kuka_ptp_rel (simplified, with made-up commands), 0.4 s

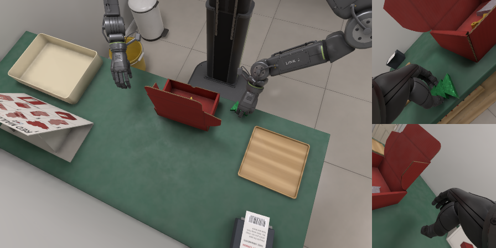R joints 0 55 -27 116 32 -29 18, 473 -219 143, 31 16 -94, 83 44 34, 52, tips 13 7 105, 18 72 105, 3 72 105, -10 72 102, -23 74 92. L joints 49 60 -109 113 -7 -51 100, 373 233 15, 0 0 -100, -100 7 0, 20, tips 13 -20 104, 20 -52 105, 6 -54 106, -8 -34 50, -18 -33 45. Torso joints 846. Base. Camera 778 244 869, -29 -22 -93, -40 91 -9

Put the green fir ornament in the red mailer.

R: GRIP(52.3)
L: PTP_REL {A1 0.14, A2 0.18, A3 0.03, A4 -0.07, A5 0.15, A6 0.28, A7 -0.13}
L: GRIP(5.8)
L: SET_ring({ring_x 0.1, ring_y -0.9, ring_z -1.5})
L: SET_little({little_x -0.4, little_y -1.0, little_z -0.5})
